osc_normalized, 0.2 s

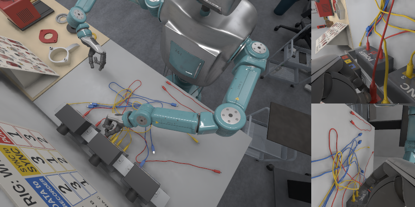R 483 -319 173, 65 24 -72, -34 94 0, 14, tips 15 26 125, 15 67 125, 6 44 74. L 685 -42 149, 81 0 -58, 10 99 14, 0, tips 13 -44 122, 17 -53 125, 6 -44 65. Base. Camera 659 174 809, -31 -20 -93, -62 78 4

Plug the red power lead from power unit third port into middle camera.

[0.000, 0.000, 0.000, 0.000, 0.000, 0.000, 0.70, 0.000, 0.000, 0.000, 0.000, 0.000, 0.000, 0.000, 0.000, 0.000, -0.098, 0.018, 0.081, -0.009, -0.007, 0.046, 0.76, -0.001, 0.052, 0.003, -0.007, -0.056, 0.001, 0.000, 0.000, 0.000, 0.000, 0.000, 0.000]
